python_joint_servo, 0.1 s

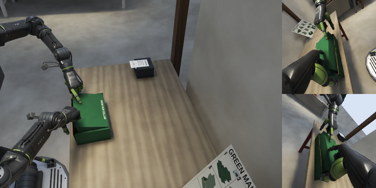R joints 66 60 -91 125 61 -32 7, 379 -91 122, 10 17 -98, 41 89 20, 56, tips 15 0 124, 27 102 125, 6 40 64, -10 38 59, -21 38 55. L joints 65 56 -86 119 75 -43 -9, 390 114 106, 2 -3 -100, -35 94 -3, 67, tips 16 -2 125, 9 -126 111, 6 -40 64, -9 -38 59, -21 -38 55. Torso joints 447. Base. Camera 529 -906 989, 16 73 -67, 98 -20 1
right.servo_j([1.154, 1.040, -1.585, 2.190, 1.069, -0.551, 0.114])
right.gripper.move(0.056)
right.move_thumb(0.015, 0.000, 0.124)
right.move_index(0.027, 0.102, 0.125)
right.move_middle(0.006, 0.040, 0.064)
right.move_ring(-0.010, 0.038, 0.059)
right.move_little(-0.021, 0.038, 0.055)
left.servo_j([1.138, 0.985, -1.502, 2.075, 1.301, -0.756, -0.152])
left.gripper.move(0.067)
left.move_thumb(0.016, -0.002, 0.125)
left.move_index(0.009, -0.126, 0.111)
left.move_middle(0.006, -0.040, 0.064)
left.move_ring(-0.009, -0.038, 0.059)
left.move_little(-0.021, -0.038, 0.055)
torso.move(0.447)
base.move(0.000, 0.000, 0.000)

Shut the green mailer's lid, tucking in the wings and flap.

right.servo_j([1.273, 0.969, -1.625, 2.090, 1.318, -0.656, -0.095])
right.move_thumb(0.015, -0.001, 0.125)
right.move_middle(0.006, 0.039, 0.064)
right.move_ring(-0.010, 0.038, 0.058)
right.move_little(-0.020, 0.038, 0.056)
left.servo_j([1.143, 0.976, -1.506, 2.071, 1.300, -0.771, -0.149])
left.move_thumb(0.016, -0.001, 0.125)
left.move_index(0.009, -0.127, 0.110)
left.move_ring(-0.010, -0.038, 0.059)
left.move_little(-0.020, -0.038, 0.055)
